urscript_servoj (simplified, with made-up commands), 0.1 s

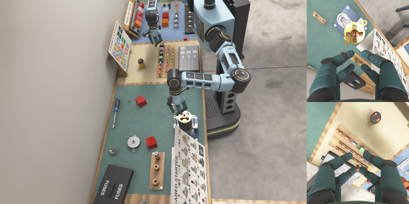R joints 89 51 -87 125 -90 93 -39, 379 -149 999, 1 -1 -100, 39 -92 1, 22, tips 19 -19 131, 19 19 131, -19 9 128, -19 -9 128. L joints 126 93 -111 108 -96 104 130, 386 494 1069, 4 14 -99, -47 88 11, 15, tips 19 16 131, 19 -16 131, -19 -15 131, -19 15 131. Torso joints 724. Base. Camera 487 1196 2124, 1 -60 -80, -97 20 -16
right: servoj([1.5477, 0.8936, -1.5175, 2.1859, -1.5731, 1.6152, -0.6817])
right: rq_move(205)
right: set_thumb([0.019, -0.019, 0.131])
right: set_index([0.019, 0.019, 0.131])
right: set_middle([-0.019, 0.009, 0.128])
right: set_ring([-0.019, -0.009, 0.128])
left: servoj([2.1965, 1.6304, -1.9363, 1.8804, -1.6756, 1.8223, 2.2769])
left: rq_move(220)
left: set_thumb([0.019, 0.016, 0.131])
left: set_index([0.019, -0.016, 0.131])
left: set_middle([-0.019, -0.015, 0.131])
left: set_ring([-0.019, 0.015, 0.131])
set_torso([0.724])
set_base([0.000, 0.000, 0.0000])

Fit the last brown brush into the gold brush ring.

right: servoj([1.5558, 0.6614, -1.5049, 2.1820, -1.5542, 1.6266, -0.2872])
right: set_middle([-0.019, -0.013, 0.115])
right: set_ring([-0.019, 0.013, 0.115])
left: servoj([2.1969, 1.6318, -1.9360, 1.8805, -1.6751, 1.8223, 2.2759])
left: rq_move(221)
left: set_ring([-0.019, 0.016, 0.131])
set_base([0.000, 0.000, -0.0001])
